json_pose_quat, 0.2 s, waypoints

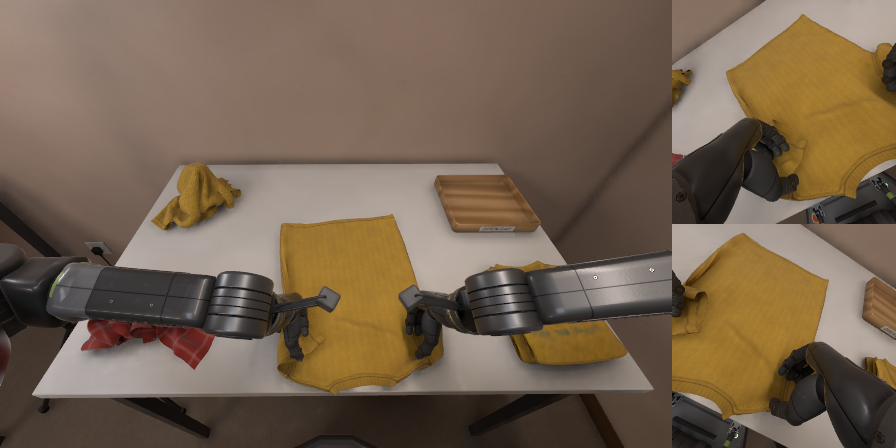R 321 -148 822, -31 17 -94, 95 1 -31, 35, tips 15 21 124, 21 72 125, 4 72 125, -13 73 122, -27 75 109. L 318 65 822, -30 -18 -94, -95 -1 31, 36, tips 15 -21 124, 21 -72 125, 4 -72 125, -13 -72 121, -28 -74 109. Base. Head 0 42. Camera 111 0 1347, 69 0 -72, 0 -100 0
{"right": {"position": [0.321, -0.148, 0.822], "rotation": [0.173, -0.701, -0.691, 0.049], "gripper": 0.035, "thumb": [0.015, 0.021, 0.124], "index": [0.021, 0.072, 0.125], "middle": [0.004, 0.072, 0.125], "ring": [-0.013, 0.073, 0.122], "little": [-0.027, 0.075, 0.109]}, "left": {"position": [0.318, 0.065, 0.822], "rotation": [0.171, 0.708, -0.683, -0.050], "gripper": 0.036, "thumb": [0.015, -0.021, 0.124], "index": [0.021, -0.072, 0.125], "middle": [0.004, -0.072, 0.125], "ring": [-0.013, -0.072, 0.121], "little": [-0.028, -0.074, 0.109]}, "base": [0.000, 0.000, 0.000], "head": [0.000, 0.732]}

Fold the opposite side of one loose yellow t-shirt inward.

{"right": {"position": [0.323, -0.149, 0.826], "rotation": [0.173, -0.694, -0.697, 0.050], "thumb": [0.015, 0.022, 0.124], "little": [-0.028, 0.074, 0.110]}, "left": {"position": [0.319, 0.066, 0.825], "rotation": [0.171, 0.702, -0.689, -0.052], "thumb": [0.015, -0.022, 0.124], "middle": [0.004, -0.073, 0.126], "ring": [-0.012, -0.072, 0.121], "little": [-0.028, -0.075, 0.110]}, "base": [0.000, 0.000, 0.001], "head": [-0.003, 0.731]}
